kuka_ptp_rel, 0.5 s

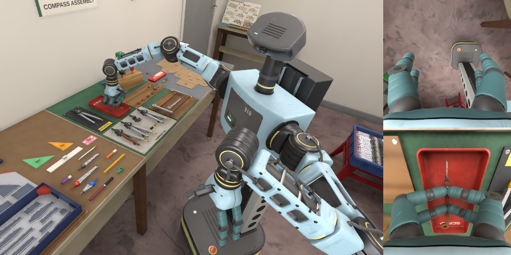R joints -64 123 29 59 124 -66 -54, 498 -547 16, 0 0 -100, 76 65 0, 0, tips 19 -7 108, 19 7 108, -19 8 109, -19 -8 109. L joints 91 72 -62 121 106 -114 142, 369 289 224, 1 0 -100, 0 -100 0, 112, tips 19 66 131, 19 -66 131, -19 -66 131, -19 66 131. Torso joints 617. Base. Camera 597 520 731, -37 -69 -62, -91 39 11

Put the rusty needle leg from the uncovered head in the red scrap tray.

R: PTP_REL {A1 -2.26, A2 1.46, A3 -1.67, A4 -1.15, A5 2.97, A6 2.53, A7 -1.15}
